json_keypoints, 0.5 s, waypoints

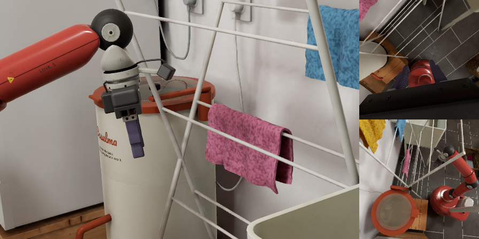R 427 -19 831, 15 -6 -99, -4 -100 5, 52. Camera 402 -1091 1215, 9 95 -30, 99 -11 -4
{"arm": {"points": [409.5, -12.0, 950.0, 428.8, 16.8, 829.6, 425.7, -54.8, 833.4]}}

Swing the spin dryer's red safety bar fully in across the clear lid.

{"arm": {"points": [368.6, 115.3, 959.4, 415.5, 138.7, 845.7, 409.0, 67.4, 851.0]}}
